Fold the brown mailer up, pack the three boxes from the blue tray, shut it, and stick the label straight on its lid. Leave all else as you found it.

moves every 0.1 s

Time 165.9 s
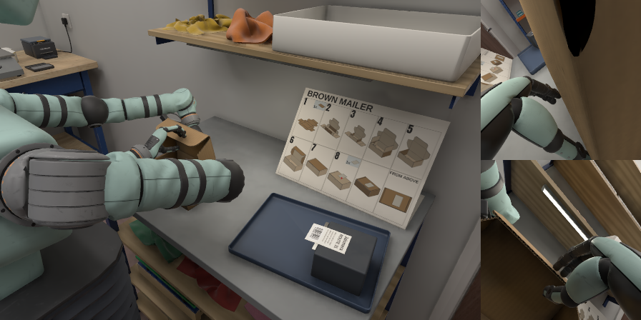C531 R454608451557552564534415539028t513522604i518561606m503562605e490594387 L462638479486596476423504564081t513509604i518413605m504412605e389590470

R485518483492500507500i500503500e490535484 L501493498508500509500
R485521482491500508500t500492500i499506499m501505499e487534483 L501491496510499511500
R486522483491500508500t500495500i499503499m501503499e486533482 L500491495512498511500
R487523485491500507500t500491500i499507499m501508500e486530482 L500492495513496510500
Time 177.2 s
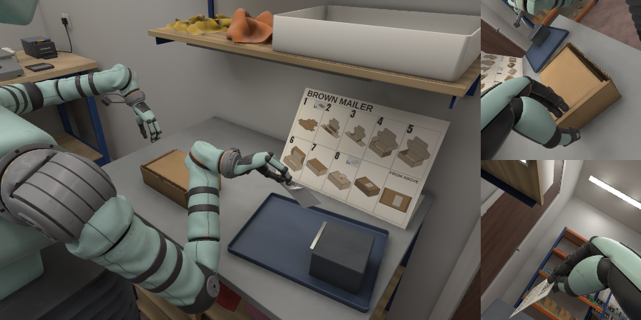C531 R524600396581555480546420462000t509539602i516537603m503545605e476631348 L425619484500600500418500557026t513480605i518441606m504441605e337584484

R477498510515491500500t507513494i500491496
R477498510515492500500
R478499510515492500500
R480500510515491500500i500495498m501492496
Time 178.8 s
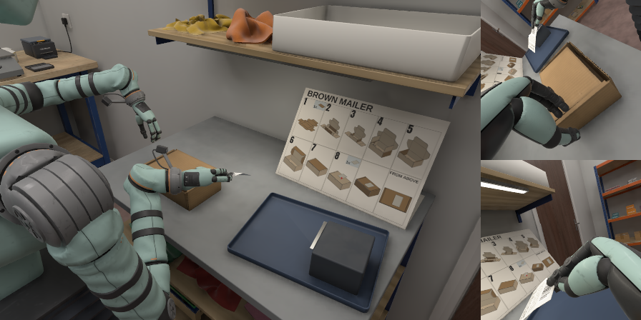C531 R489612421566533567575469441000t509540602i517533602m502545605e455640341 L425619484500600500418500557026t513480605i518441606m504441605e337584484

R489504511504497500500
hold
R499499499
hold
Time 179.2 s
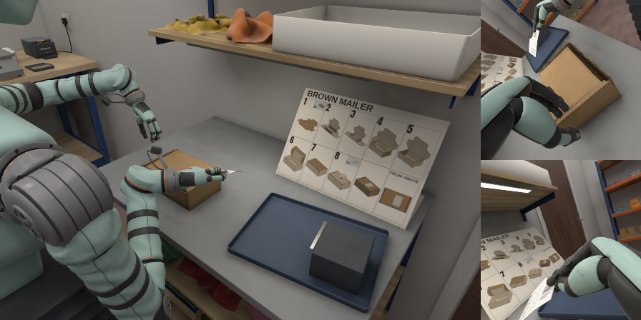C531 R486613424565531570576471442000t509540602i517533602m502545605e453640342 L425619484500600500418500557026t513480605i518441606m504441605e337584484

hold
hold
B500503499
B499511495
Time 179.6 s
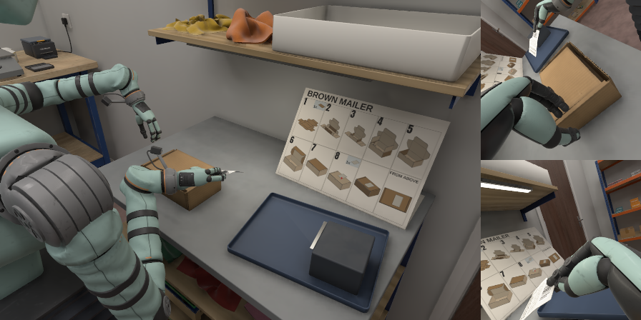C531 R486613424565531570576471442000t509540602i517533602m502545605e453640342 L425619484500600500418500558026t513480605i518441606m504441605e337584484

B497523490
B496534485
B496544481
B495553478
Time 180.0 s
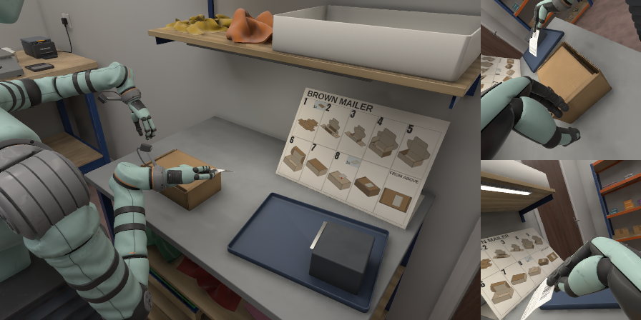C531 R476613427568531567574471439000t509540602i517533602m502545605e440640347 L418619490500600500421500561026t513480605i518441606m504441605e330584494

B494559475
B494562473
B494563473
B494561474
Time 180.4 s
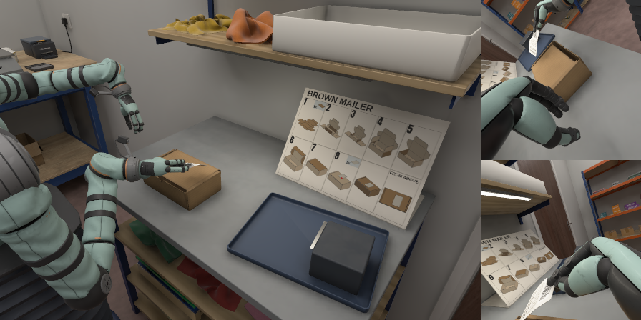C531 R459613435573531561568471433000t509540602i517533602m502545605e417640357 L405619502500600500426500567026t513480605i518441606m504441605e318584513

B495557475
R501499498 B495551478
B495543482
Rt508513495m502489494 B497533486
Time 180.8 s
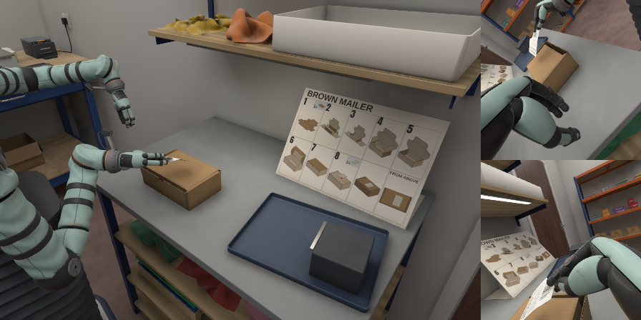C531 R444613443577531556564470429000t509540602i517533602m502545605e397640368 L396619513500600499431501572026t513480605i518441606m504441605e310584530

B498521491
B499509496
Ri500501500m499487492
Rm498488493
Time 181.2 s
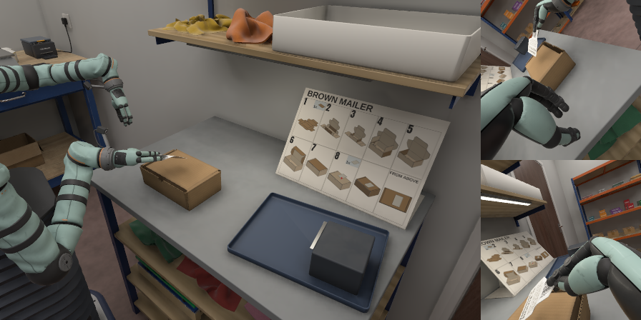C531 R441613444578531555562471428000t510540603i517533602m506546606e393640370 L394619516500600500432500573026t513480605i518441606m504441605e309584534

hold
hold
Rt509514494i500499500m503491495
hold
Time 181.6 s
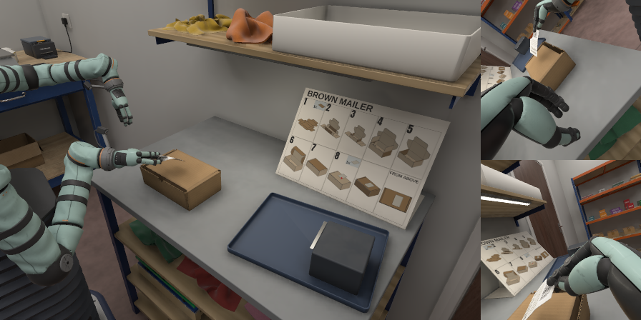C531 R441613444578531555562471428000t509540602i517533602m501544605e393640371 L394619516500600500432500573026t513480605i518441606m504441605e308584534

hold
Rt508513494m502489494
hold
L501498498
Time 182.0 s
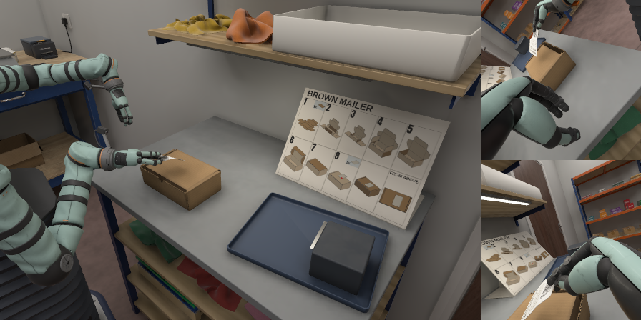C531 R441613444578531555563471428000t509541602i517534602m501545605e393640371 L394619516500600500432500573026t513480605i518441606m504441605e308584534

L515497488500498501500
R500499499 L531497476499496502500
R503502502503501501500 L539496470499496502500
R506505506507502502500 L540495469499496502500
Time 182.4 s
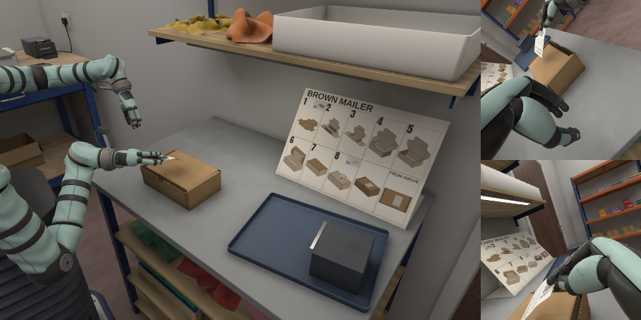C531 R441613444578531555562471427000t509541602i517534603m501545605e392640371 L403619509498600498429500571026t513480605i518441606m504441605e320584532

R506506508508502502500 L540496469499495501500
R506506507508502502500 L539498469499495501500
R505507507507501502500 L538500469499496501500
R504507506506501501500e492501507 L538502469500496501500
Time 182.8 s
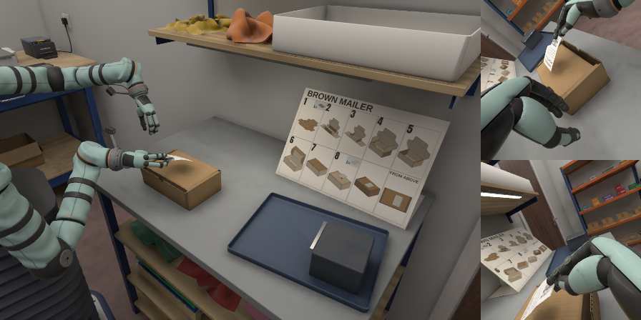C531 R445617449579526556561483422000t509541602i517534603m501545605e390640375 L423618494494600496424498565026t513480605i518441606m504441605e339584526

R504507505506501501500e485501508 L538504468500495501500
R504507505506501501500e481501509 L538505468499495501500
R503507505506501501500t507512495e479500511 L537505468499495501500
R503508505505501501500e479500511 L535505470499495501500
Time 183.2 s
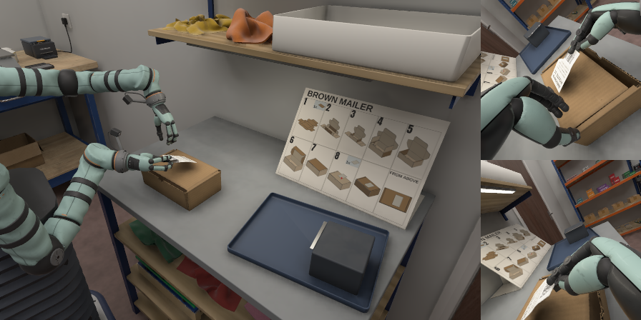C531 R447621451579522557559491420000t509541602i517535603m501545605e382640379 L440621481491599494420496560026t513480605i518441606m504441605e356583514

R502504503503501501500e487499508 L522502480
L507500492
hold
R498499500
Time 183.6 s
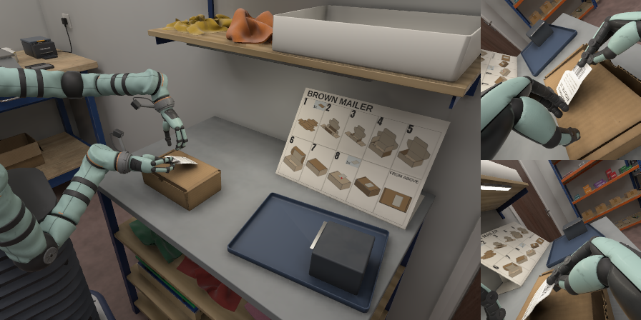C531 R448622452580522556559494419000t509542602i517535603m501545605e379640381 L446622476491599493419496558026t513480605i518441606m504441605e361582508

hold
Rt507511495m504488494
R500499500 L502499497501500499500
R500501503497499500500 L508499491503500495500
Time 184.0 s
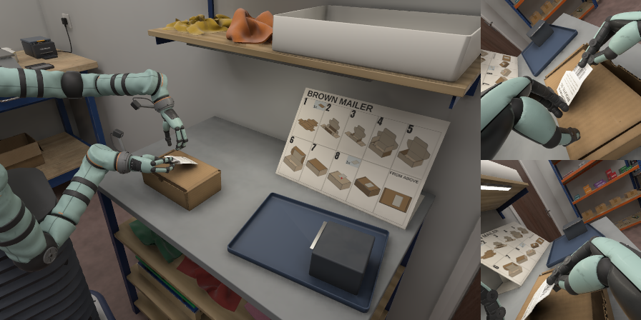C531 R447623452580522556559494419000t509541602i517535603m501544605e379640381 L446622476491599494419497558026t513480605i518441606m504441605e361582508

R500504504496499500500 L512500486505501492500
R500506502 L512500485506501492500
R499506500 L514501484505501494500
R499505499 L517504482
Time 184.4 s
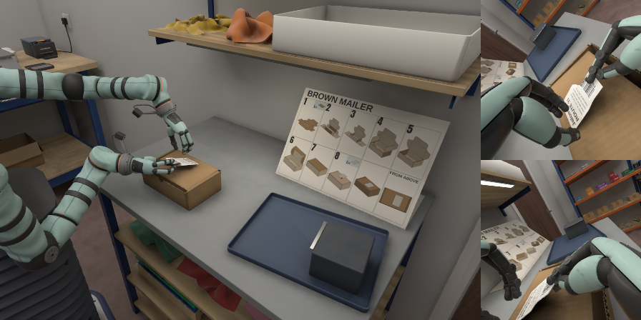C531 R448626454579524556559491420000t509541602i517535603m501544605e379640381 L453623470502600502419501559026t513480605i518441606m504441605e364583504

R500503499e496500501 L516508483
L510511490500500499500
L504510496
L499508499
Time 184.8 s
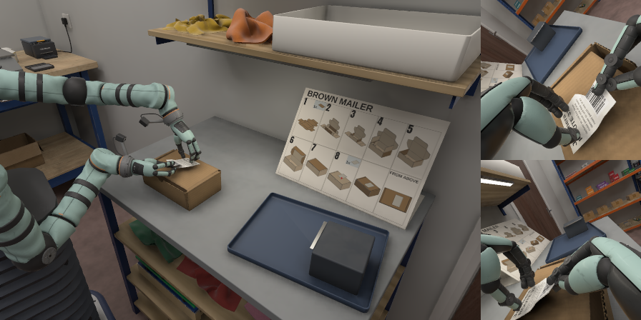C531 R448627454579524556559491420000t509541602i517535603m501544605e378640381 L458628465503600502420501559026t513480605i518441606m504441605e368584496

L498507500
L499507500
L499506499
R499498499 L499505499
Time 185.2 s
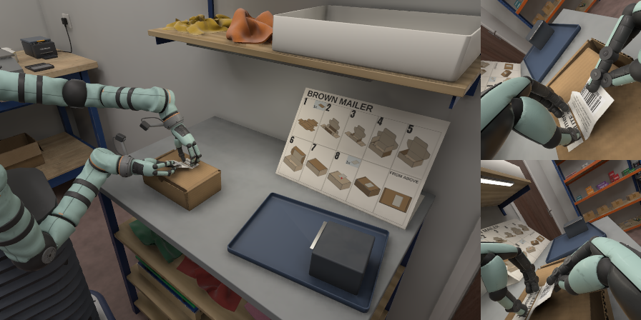C531 R448627454579524556559491420000t509541602i517535603m501544605e378640381 L458630465503600502419502559027t513481605i518441606m504441605e368586496

L499506500
L499506500
hold
Lt501500500
